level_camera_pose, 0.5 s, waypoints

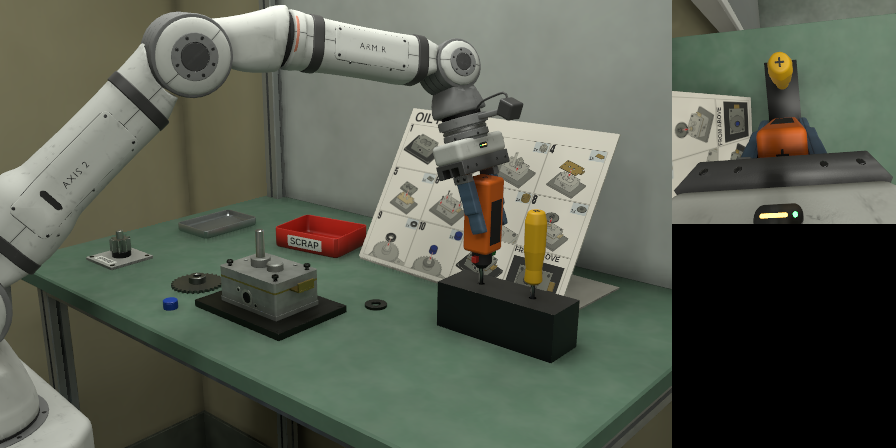R 211 324 1087, 24 94 -23, -69 0 -72, 42. Camera 491, -1 29 96, 100 2 0
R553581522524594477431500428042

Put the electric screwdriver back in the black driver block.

R553582522524594477431500428074
